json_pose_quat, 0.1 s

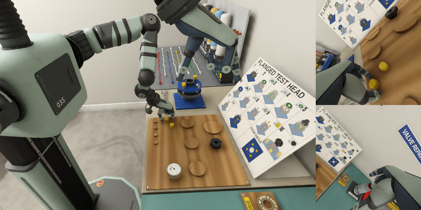R 508 -105 427, -1 0 -100, 100 1 -1, 61, tips 13 -11 103, 13 89 104, 5 37 62, -9 34 56. L 391 251 15, 0 -1 -100, -92 -39 0, 21, tips 13 -16 104, 12 -63 105, 6 -37 62, -8 -34 55. Base. Camera 464 -390 573, -14 79 -59, 99 13 -6
{"right": {"position": [0.508, -0.105, 0.427], "rotation": [0.001, -0.705, -0.709, 0.004], "gripper": 0.061, "thumb": [0.013, -0.011, 0.103], "index": [0.013, 0.089, 0.104], "middle": [0.005, 0.037, 0.062], "ring": [-0.009, 0.034, 0.056]}, "left": {"position": [0.391, 0.251, 0.015], "rotation": [0.002, 0.833, -0.553, 0.001], "gripper": 0.021, "thumb": [0.013, -0.016, 0.104], "index": [0.012, -0.063, 0.105], "middle": [0.006, -0.037, 0.062], "ring": [-0.008, -0.034, 0.055]}, "base": [0.000, 0.000, 0.000]}

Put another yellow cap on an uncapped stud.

{"right": {"position": [0.509, -0.105, 0.427], "index": [0.013, 0.088, 0.104], "ring": [-0.008, 0.034, 0.056]}, "left": {"position": [0.391, 0.251, 0.014], "gripper": 0.020, "index": [0.012, -0.062, 0.105], "ring": [-0.009, -0.034, 0.054]}}
